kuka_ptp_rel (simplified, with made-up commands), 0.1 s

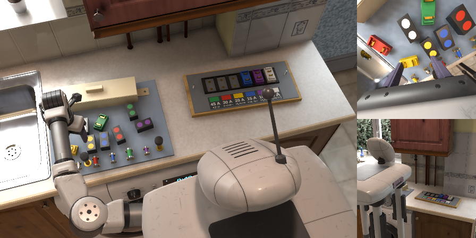R joints -88 105 87 89 74 92 26, 648 369 86, 1 -1 -100, -46 -89 1, 70. Torso joints 616. Base. Camera -58 200 1252, 49 -14 -86, -30 -95 -1

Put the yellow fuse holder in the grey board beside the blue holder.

PTP_REL {A1 0.12, A2 -0.46, A3 0.51, A4 -1.75, A5 0.32, A6 -0.03, A7 1.05}
